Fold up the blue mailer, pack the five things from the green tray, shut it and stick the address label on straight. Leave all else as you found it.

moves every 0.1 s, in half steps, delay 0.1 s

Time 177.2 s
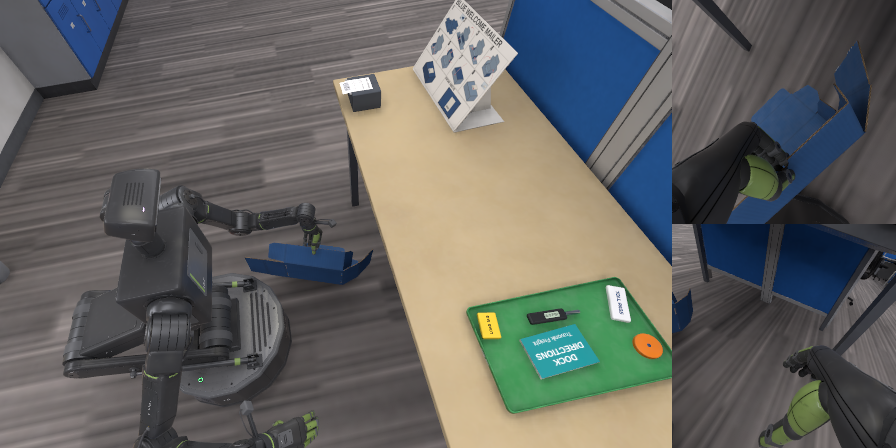C554 R439788286494594534598500519091t514494624i521600625m504600625r487601621l472600605e347772271 L445822449485582444478442422000t516461623i521449626m503451625r488453622l472451609e369789464

B438504501
B443504501
B449504501
B454503501
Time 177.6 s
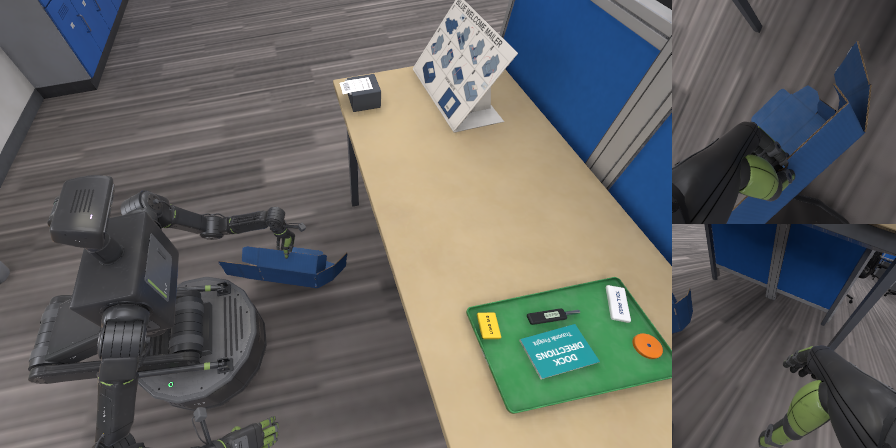C554 R413788283494594534598500519091t514494624i521600625m504600625r487601621l472600605e322772268 L419822446485582444478442422000t516461623i521449626m503451625r488453622l472451609e344789461

B461503501
Lt501465481i497527486m502509495 B469502500
B478502500
B486501500
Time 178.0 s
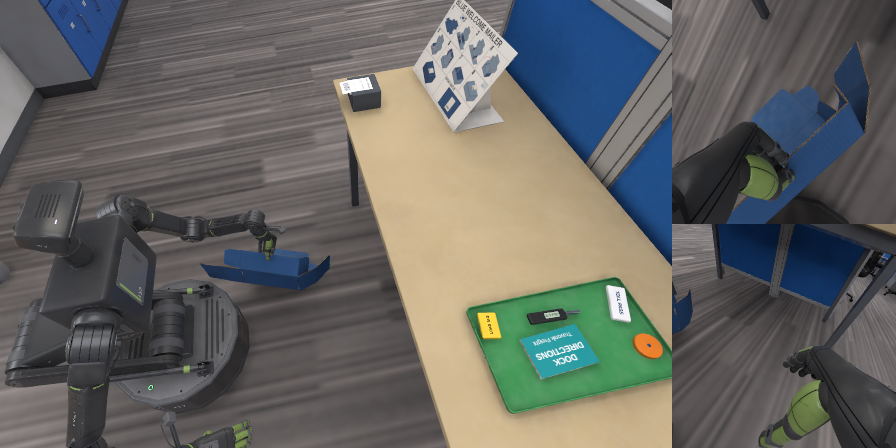C554 R397788282494594534598500519091t514494624i521600625m504600625r487601621l472600605e308772266 L402822444485582444478442422000t516461623i521449626m503451625r488453622l472451609e330789459

hold
hold
hold
hold
